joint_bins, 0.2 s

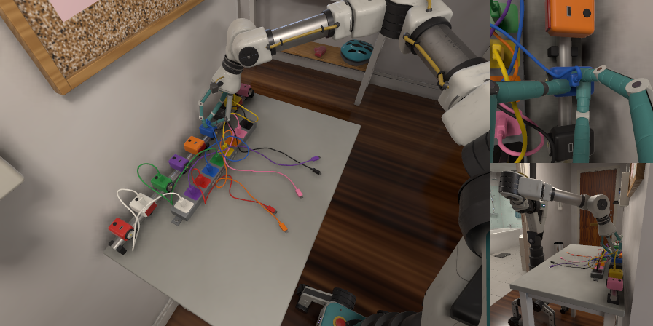R joints 112 58 -115 97 101 -53 64, 701 -299 77, 31 29 -91, 86 -50 13, 12, tips 0 -7 193, 14 -1 201, 15 7 195. Torso joints 276. Base. Camera 277 201 681, 32 -53 -79, -88 -47 -4

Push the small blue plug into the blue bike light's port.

130 121 127 126 124 117 119 112 128 128 128 128 128 128 128 128 128 128 128 128 128
